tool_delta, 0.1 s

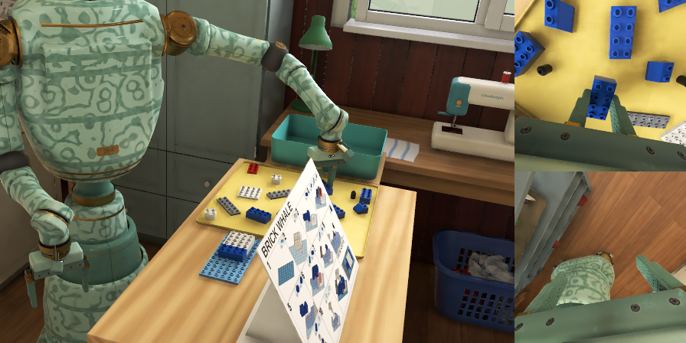R -413 866 1076, 0 100 0, -84 0 -55, 110. L 250 730 1475, 0 100 0, -94 0 -34, 30. Base. Camera 1579, 3 43 90, 100 -7 0

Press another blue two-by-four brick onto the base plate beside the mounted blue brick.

R500500500 L498546481500500503470 B500500500
